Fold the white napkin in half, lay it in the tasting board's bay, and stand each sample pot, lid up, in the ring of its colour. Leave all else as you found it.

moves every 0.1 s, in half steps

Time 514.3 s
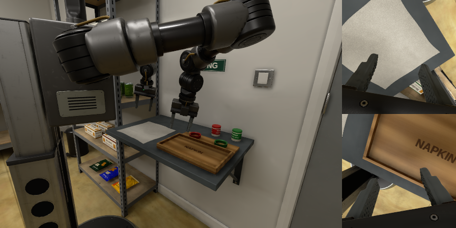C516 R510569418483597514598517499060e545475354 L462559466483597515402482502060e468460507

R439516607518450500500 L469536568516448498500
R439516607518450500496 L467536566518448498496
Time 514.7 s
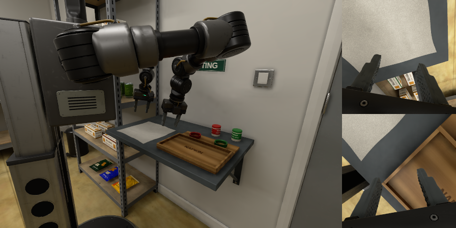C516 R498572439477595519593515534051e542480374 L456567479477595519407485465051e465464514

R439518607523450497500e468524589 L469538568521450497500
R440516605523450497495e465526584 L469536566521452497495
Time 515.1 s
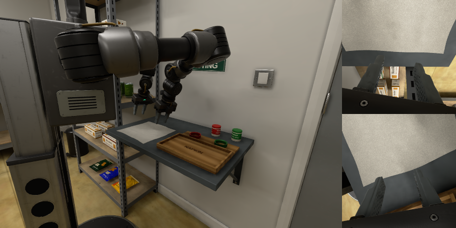C516 R485575460471593524576506565046e535485391 L449574493471593524424494435046e462471521

R457512577517466496500 L475526549519464496500
R471508553512476498500 L485516534513476496500
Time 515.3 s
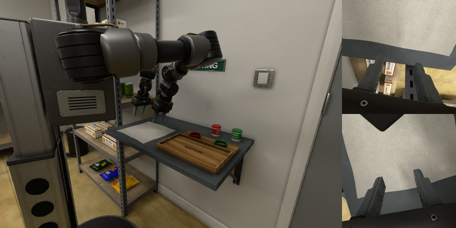C516 R481577467470592526568502573046e530487398 L447577497470592526432498426046e460474524

R487504524 L492508515
R497500506504498499497 L500502502502498500497
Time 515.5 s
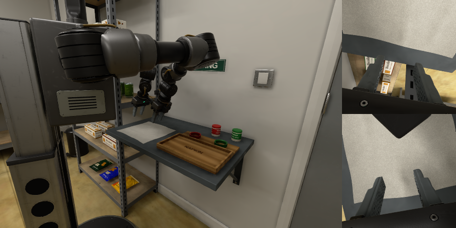C516 R480577469469591526566501576046e529488400 L446577499470592526434500425046e459475526

R502500498502500498497 L500500498500500500497
R502500498500500500500 L500498498500500500500
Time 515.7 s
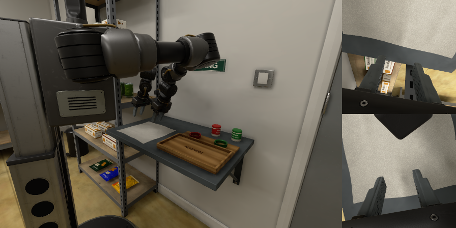C516 R480577469469591527565499576043e529488400 L447577498470592526435500424043e459475525

hold
R500500500
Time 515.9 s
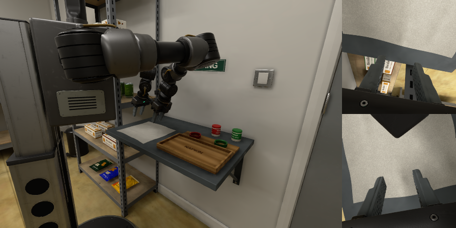C516 R480577469469591527566500576043e529488400 L446577498470592526434500424043e459475525

L500500500
hold
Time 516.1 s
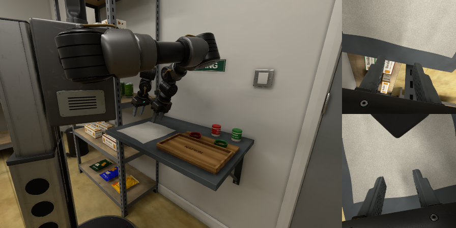C516 R480577469469591527566500575043e529488400 L446577498470592526434500425043e459475525

hold
hold
R500518500 L500518500
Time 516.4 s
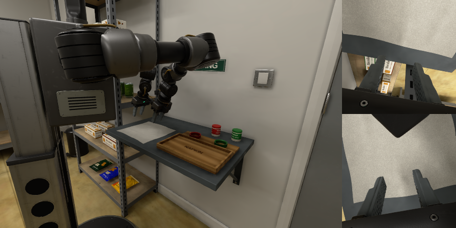C516 R480577469469591527566500575043e529488400 L446577498470592526434500425043e459475526

R500538500500502500500 L500538500500502500500
R498562500 L500562502e521554493
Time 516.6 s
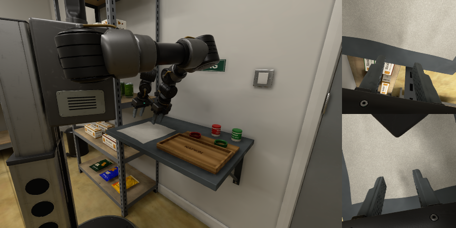C516 R480580469469591527566500575043e529491401 L446580498470591527434500425043e460478526

R498572500 L502572502500502500500e521564493
R498570500 L502568502
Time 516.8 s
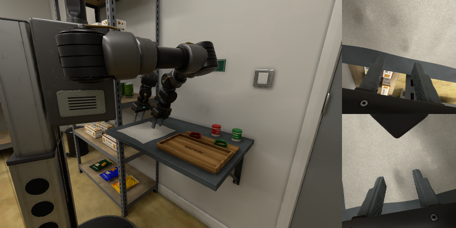C516 R480587469469591527566500575043e529496402 L447588499469591527434500425043e463484525

R498556500 L500556500
R500544500 L500544500
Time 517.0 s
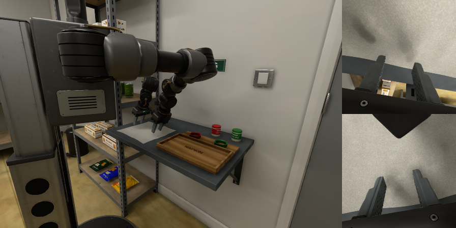C516 R480592469469591527566501575043e528501402 L447592499469591527434500425043e464490525

R500534500 L500534498
R500520498500502500500 L500520498
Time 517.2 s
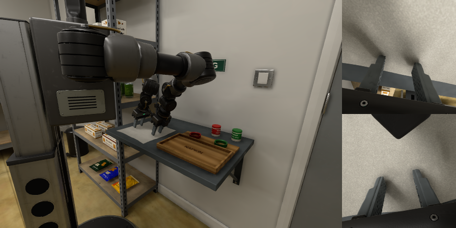C516 R480596469469591527566500575043e528503402 L447596499469591527434500425043e464493525

R500514498 L500516500
hold
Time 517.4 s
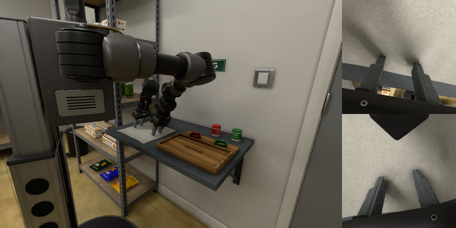C516 R480596469469591528567500574043e528503402 L447596499470591528433500425043e464493525

hold
R500510500498500500490 L500512500498500500490
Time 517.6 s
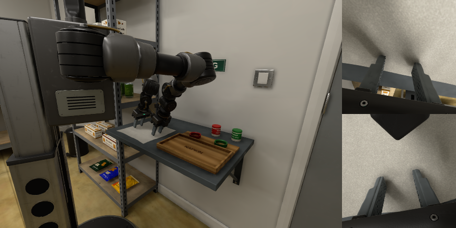C516 R480596469469591528567500575043e528503402 L447596499469591527433500425043e464493525

R500508500498500500490e497498504 L500508500498500500490
R500508500498500500490e495496507 L500508500498500498490
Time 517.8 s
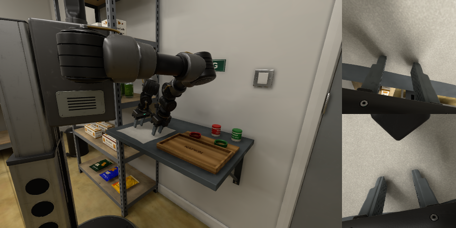C516 R480596469469591528567500575041e528503402 L447596499469591527433500425040e464493525

R500508498498500500490 L500508500498500498490
R500508500498500500490 L502508502500500500490
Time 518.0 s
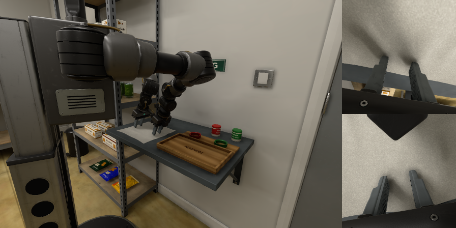C516 R480596469469591527566500575026e528502403 L447596499470591527433500425034e464493525

R500506498500500500490 L502506502500500500490
R500506498498500500490 L502508502500500500490
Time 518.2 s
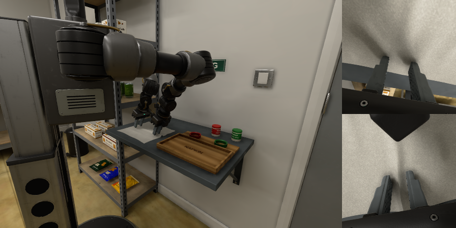C516 R480596469469591528566500575018e528502403 L447596499469591527433500426026e464493524

R502508500498500500490 L502508502498500498490
R502508500498500500492 L500508502500500500490
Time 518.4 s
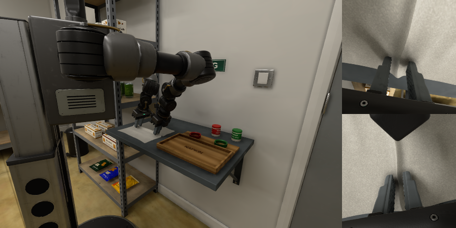C516 R480596469469591527566500575015e528502403 L447596499469591527433500426025e464493525

R500508500500500500493 L500508502500500500490
L500508502500500500491
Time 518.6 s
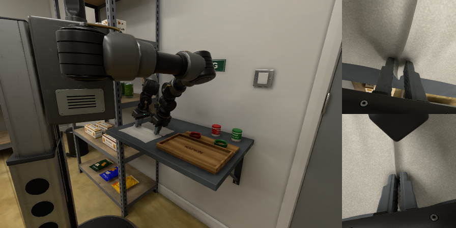C516 R480596469470591528566499575006e528502403 L447596498469591527433500426010e464493524

R500506498 L500506502500500500492
R500492500 L500494502500500498495
